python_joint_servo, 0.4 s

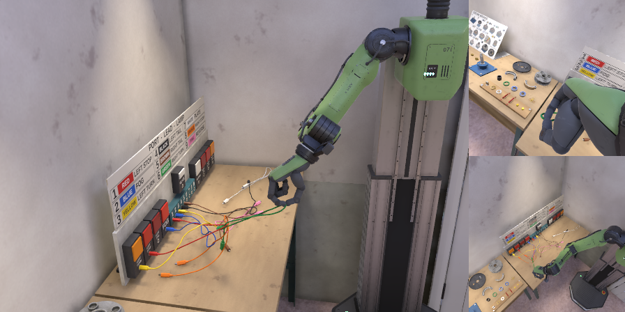R joints 18 36 99 -98 84, 525 -457 324, 26 2 -96, 9 -100 0, 0, tips 17 37 106, 19 50 108, 7 45 63, -10 44 56. Torso joints 939. Base. Camera 1496 -433 877, -91 -14 -39, -13 99 -4
arm.servo_j([0.313, 0.620, 1.733, -1.718, 1.470])
arm.gripper.move(0.000)
arm.move_thumb(0.017, 0.037, 0.106)
arm.move_index(0.019, 0.050, 0.108)
arm.move_middle(0.007, 0.045, 0.063)
arm.move_ring(-0.010, 0.044, 0.056)
torso.move(0.939)
base.move(0.000, 0.000, 0.000)

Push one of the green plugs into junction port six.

arm.servo_j([0.312, 0.621, 1.733, -1.717, 1.480])
arm.move_thumb(0.018, 0.044, 0.102)
arm.move_index(0.021, 0.041, 0.102)
arm.move_ring(-0.010, 0.043, 0.056)
